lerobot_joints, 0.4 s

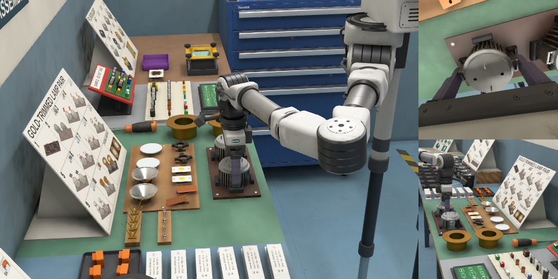R joints -67 82 95 136 99 93 114, 571 -13 47, 0 0 -100, -6 -100 0, 98. Torso joints 595. Base. Camera 766 1242 741, -10 -90 -43, -99 12 -2
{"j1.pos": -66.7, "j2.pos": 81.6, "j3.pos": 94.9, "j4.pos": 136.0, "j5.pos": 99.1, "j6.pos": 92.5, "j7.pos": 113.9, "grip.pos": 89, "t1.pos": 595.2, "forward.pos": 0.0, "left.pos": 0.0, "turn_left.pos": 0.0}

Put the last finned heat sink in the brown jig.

{"j1.pos": -66.7, "j2.pos": 81.5, "j3.pos": 95.1, "j4.pos": 135.9, "j5.pos": 99.2, "j6.pos": 92.5, "j7.pos": 114.0, "grip.pos": 100, "t1.pos": 595.2, "forward.pos": -0.2, "left.pos": 0.0, "turn_left.pos": 0.0}
